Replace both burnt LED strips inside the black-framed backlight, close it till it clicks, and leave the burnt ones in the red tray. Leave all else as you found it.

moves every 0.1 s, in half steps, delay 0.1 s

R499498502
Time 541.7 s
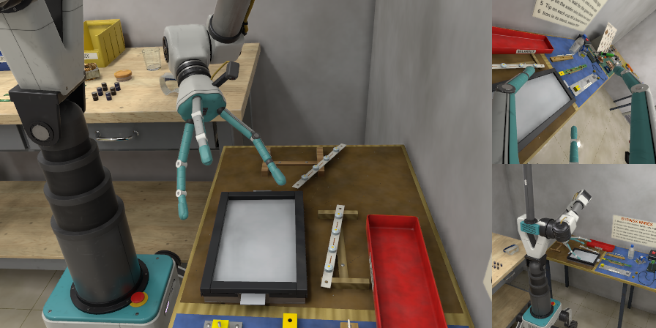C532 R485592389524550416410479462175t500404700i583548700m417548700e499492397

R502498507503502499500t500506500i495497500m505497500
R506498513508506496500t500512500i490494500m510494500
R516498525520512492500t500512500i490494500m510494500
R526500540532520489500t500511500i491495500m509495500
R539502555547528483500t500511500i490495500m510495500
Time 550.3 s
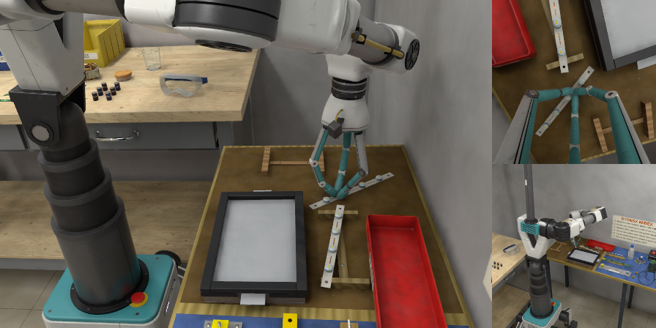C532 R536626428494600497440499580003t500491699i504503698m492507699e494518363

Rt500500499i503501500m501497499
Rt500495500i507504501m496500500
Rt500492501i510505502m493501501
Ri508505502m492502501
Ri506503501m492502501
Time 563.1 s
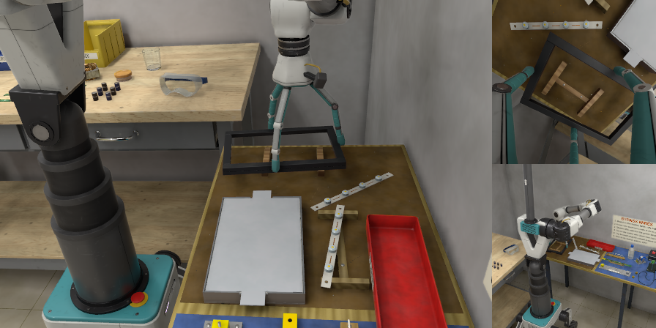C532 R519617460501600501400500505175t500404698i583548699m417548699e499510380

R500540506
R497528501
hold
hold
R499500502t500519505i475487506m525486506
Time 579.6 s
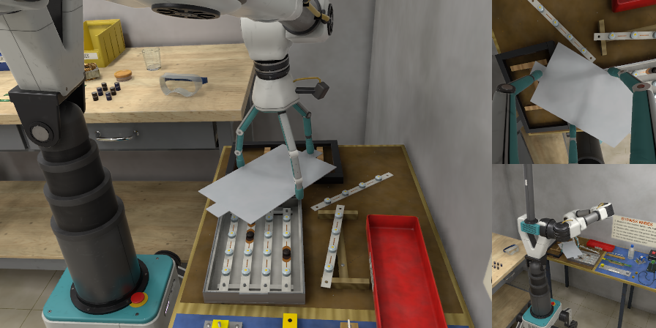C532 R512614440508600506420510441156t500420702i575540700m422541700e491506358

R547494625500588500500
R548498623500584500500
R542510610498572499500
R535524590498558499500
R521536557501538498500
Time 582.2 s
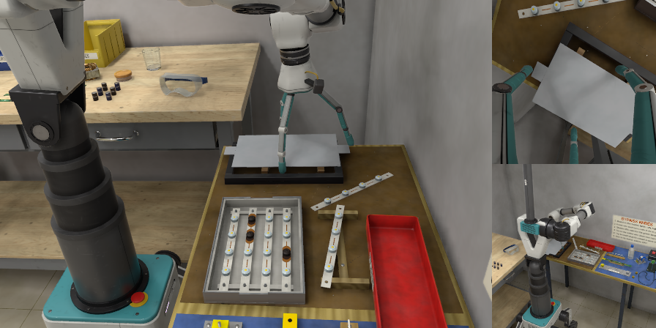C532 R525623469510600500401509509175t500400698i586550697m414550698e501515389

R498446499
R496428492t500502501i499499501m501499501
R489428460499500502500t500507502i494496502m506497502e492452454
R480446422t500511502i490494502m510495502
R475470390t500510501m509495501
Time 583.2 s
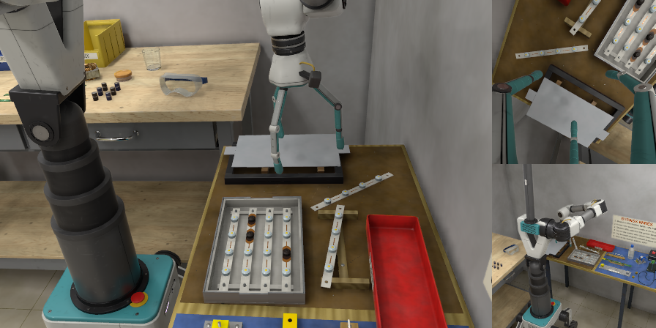C532 R518610439508600500401508509139t500425700i566538700m434538700e490504357

R467502370499500504500t500512500i490494500m510494500e429494386
R469500373t500512500i490494500m510494500e424500390
R467502372499500504500t500512500i489494500m510494500e415502391
R468502375t500512500i489494500m511494500e410502398
R471500383499498502500t500512500i489494500m511494500e408502408
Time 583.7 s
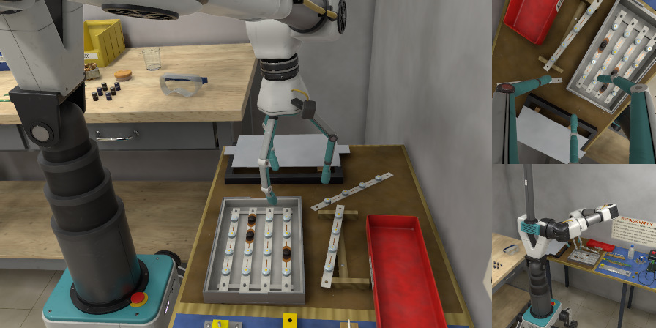C532 R511610412506600500401506508101t500444700i550528699m450529699e474503334

R475500397499498502500t500512500i489494500m510494500e418506427
R480502422t500512500i490494500m510494500
R485502448t500512500i490494500m510494500
R492500476499500502500t500512500i490494500m510494500
R495498492t500512500i489494500m510494500
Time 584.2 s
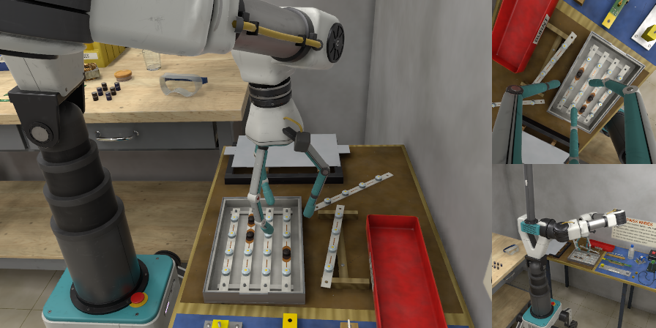C532 R507611394505600500400505508062t500464700i533519700m466519699e461504323

R498498499t500513500i489494500m510494500
Rt500512500i489494500m511494500
Rt500506500i491495500m510494500
Rt500504500i495497500m504498500
Rt500501500i499500500
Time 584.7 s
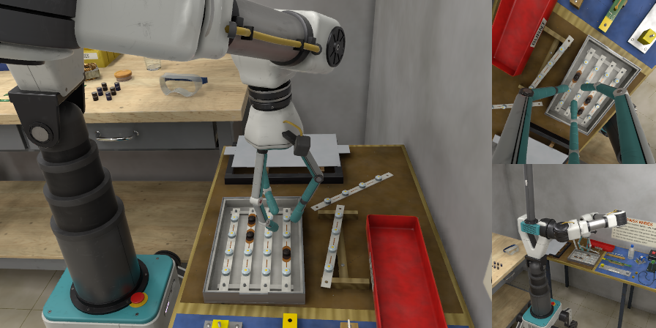C532 R507611393504600500400504508027t500481700i517510700m482510700e461504323

R499504502t500506498i494497498m505497498
R497512501t500501500i499499500m503498500
R497526501t500499500
R497536501
R499538504
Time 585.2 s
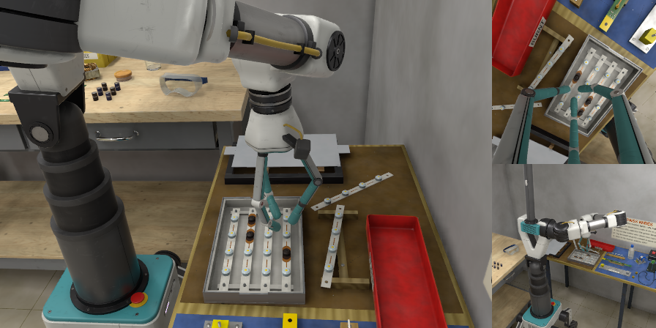C532 R507614393505600500400504508021t500483699i515508699m485508699e462506323

R499530504
R499516502
R497506501
hold
hold
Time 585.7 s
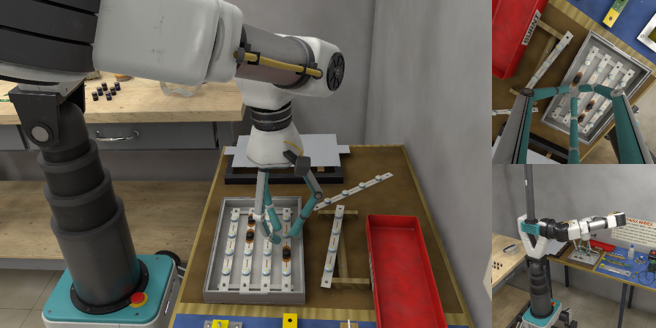C532 R507619393504600500400504508022t500482699i515508699m485508700e463508324

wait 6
R499506502
R499512502
R499520504
R499522504
R499520502
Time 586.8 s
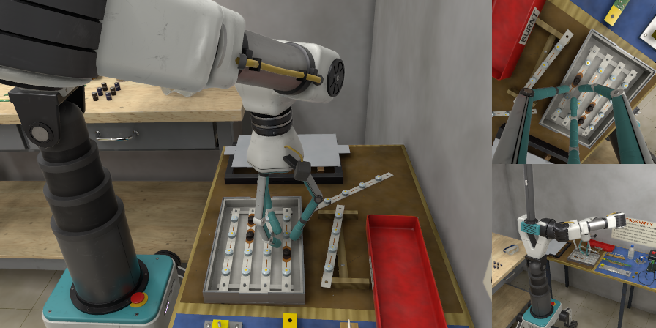C532 R507622393504600500400504508022t500482699i515508699m485508700e464509324

R499516502
R500510500
Re500498500
hold
hold
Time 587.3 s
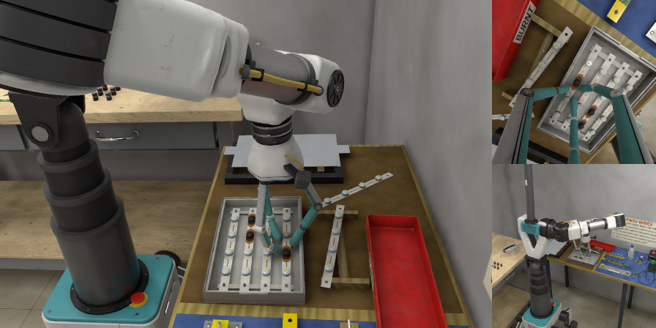C532 R507625393504600500400504508021t500483699i515508699m485508700e465510325

Rt500499501
hold
Rt500504501i496498500m504498500
Rt500505500
Rt500506500i496498500m504498500
R497498503t500500499i496497500m504497500
Ri495497500m505497500
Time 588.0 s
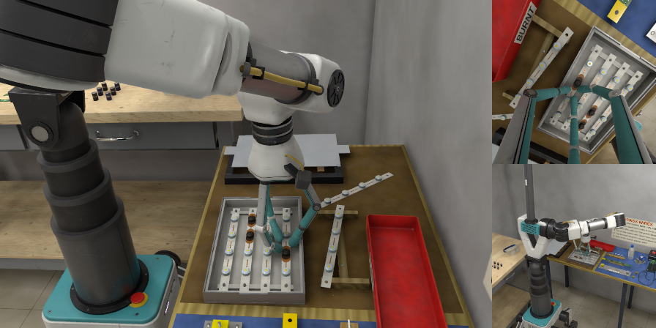C532 R507624393505600500400505508014t500486700i512507700m488507700e465510325

Ri495497500m505497500
Ri495497500m505497500
Ri495497499m505496499
Rt500501500i494496499m506496499
Rt500504499i494496497m506496497
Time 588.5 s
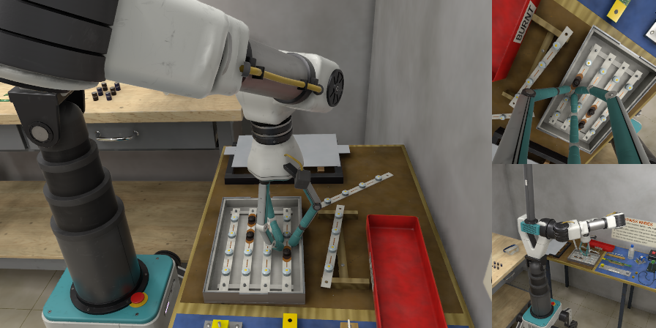C532 R507624393504600500400504508007t500484699i506504700m494504700e465510325

hold
Rt500505499
hold
hold
R499490502
R499478502
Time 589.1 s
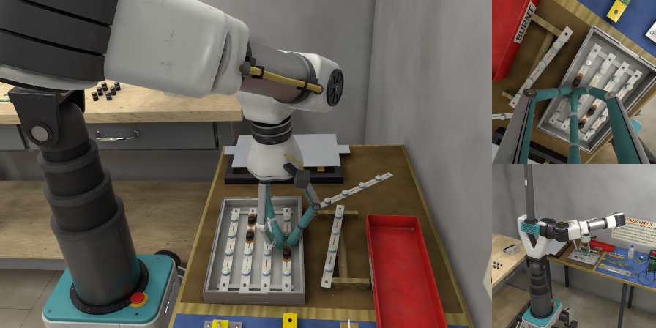C532 R507624393504600500400504508004t500487699i505503699m495503699e465510325

R499460502t500502499
R504448500499500497500
R529446485498502489500
R560452471498504478500
R589466456497504469500e476488485
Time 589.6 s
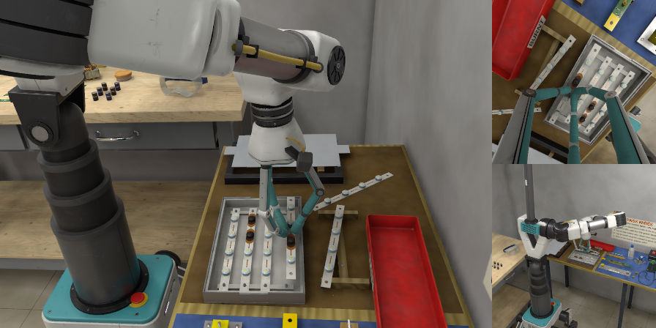C532 R511615391510600499401510509004t500486699i505503699m495503699e461506323

R608478446495506462500e480490486
R618486442495506457500e481498487
R619492440495506457500e486508491
R611492443496506460500e488512491
R600494450494504464500e497508497
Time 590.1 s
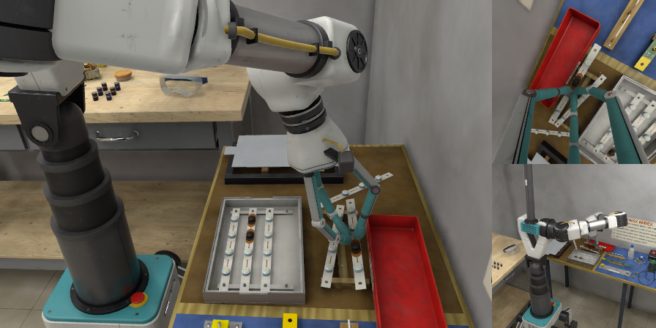C532 R536612378536593495408537512004t500486699i505503699m495503699e458505321

R578494463496504471500
R554494475497502480500
R528494487499502487500
R510496495
hold
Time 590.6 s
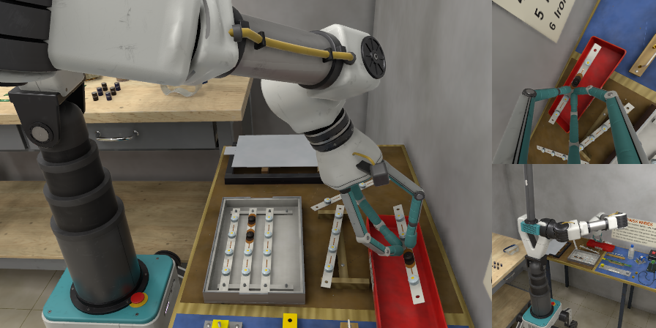C532 R549611373549587493414550513004t500486699i505503699m495503699e458506321

hold
hold
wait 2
R504508501500500504500
R512520502501500509500
R519542501501500509500
